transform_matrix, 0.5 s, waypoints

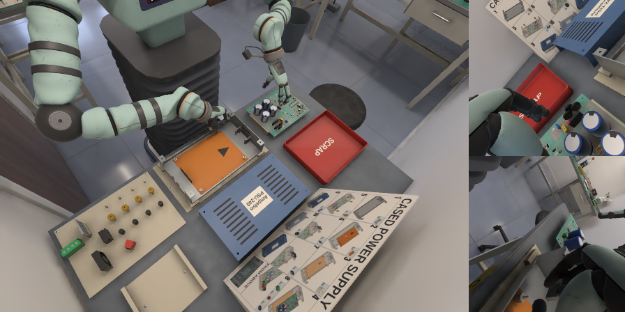R 335 -25 34, 27 5 -96, -1 100 5, 9, tips 14 24 91, 15 54 92, 6 37 59. L 382 173 112, 1 -1 -100, -100 5 -1, 80, tips 13 8 104, 18 -83 106, 3 -87 105. Base. Camera 699 -352 731, -31 37 -88, 65 75 8
right matrix: -0.964 -0.005 0.266 0.335 0.008 0.999 0.049 -0.025 -0.266 0.050 -0.963 0.034; gripper: 0.009; thumb: 0.014 0.024 0.091; index: 0.015 0.054 0.092; middle: 0.006 0.037 0.059
left matrix: -0.047 -0.999 0.005 0.382 -0.999 0.047 -0.010 0.173 0.010 -0.006 -1.000 0.112; gripper: 0.080; thumb: 0.013 0.008 0.104; index: 0.018 -0.083 0.106; middle: 0.003 -0.087 0.105
base: 0.000 0.000 0.000

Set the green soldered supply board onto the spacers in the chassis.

right matrix: -0.966 0.013 0.257 0.336 0.029 0.998 0.057 -0.033 -0.255 0.063 -0.965 0.132; gripper: 0.011; thumb: 0.014 0.023 0.090; index: 0.014 0.055 0.092; middle: 0.005 0.037 0.062
left matrix: -0.051 -0.999 0.005 0.380 -0.999 0.050 -0.011 0.174 0.011 -0.005 -1.000 0.086; index: 0.018 -0.086 0.105
